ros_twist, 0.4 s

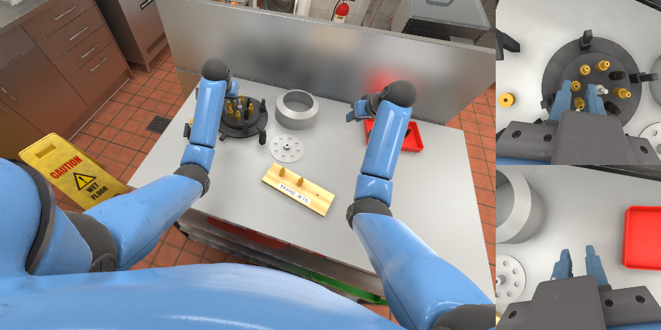R 709 -243 1024, 47 13 -87, 26 -96 0, 24. L 721 221 1011, 48 3 -88, 5 -100 0, 24. Base. Camera 97 13 1606, 50 11 -86, 21 -98 0

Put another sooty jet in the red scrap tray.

right_twist: {linear: {x: -0.004, y: 0.230, z: -0.001}, angular: {x: -0.02, y: 0.00, z: 0.35}}
right_gripper: {position: 0.024}
left_twist: {linear: {x: -0.173, y: -0.063, z: 0.034}, angular: {x: 0.00, y: -0.01, z: -0.17}}
left_gripper: {position: 0.024}
cmd_vel: {linear: {x: 0.000, y: 0.000}, angular: {z: 0.000}}
